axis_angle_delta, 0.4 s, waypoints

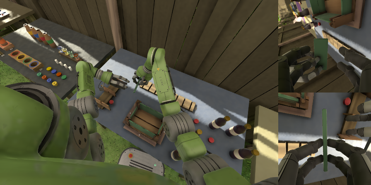R 531 166 199, 7 34 -94, -4 94 34, 2, tips 19 -8 145, 18 10 144, -18 10 144, -18 -8 143. L 479 242 193, 11 -91 -39, 30 40 -86, 56, tips 18 36 147, 18 -36 147, -18 -36 146, -18 36 147. Base. Camera 101 23 807, 49 16 -86, 32 -95 0

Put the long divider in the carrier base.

right position: -1.2 -0.4 -0.2; rotation: -0.77 0.57 -0.29 2.4; gripper: 0.0; thumb: 0.0 2.1 -1.2; index: 0.0 -2.7 -1.5; middle: 0.0 -2.5 -1.4; ring: 0.0 2.3 -1.3
left position: -0.4 1.4 0.4; rotation: 0.62 0.11 0.78 2.3; thumb: 0.0 0.0 0.0; index: 0.0 -0.1 0.0; middle: 0.0 0.0 0.0; ring: 0.0 0.0 0.0
base: 0.0 0.0 0.0
